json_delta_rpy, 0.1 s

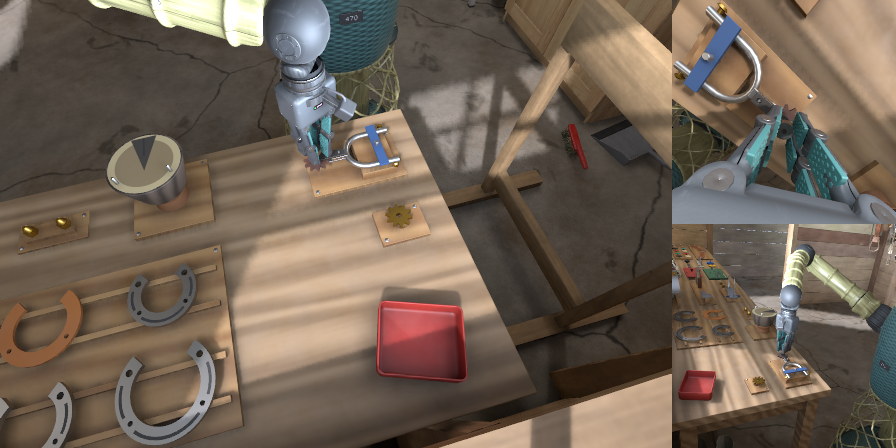R 620 -165 934, 0 0 -100, 49 -87 0, 18. Base. Camera 1060 -192 1452, -46 6 -88, 20 98 -4

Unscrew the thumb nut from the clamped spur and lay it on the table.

{"arm": {"position": {"x": 0.4, "y": -0.8, "z": 1.8}, "rotation": {"roll": 0.0, "pitch": 0.0, "yaw": -0.2}, "grip": 0.00}}
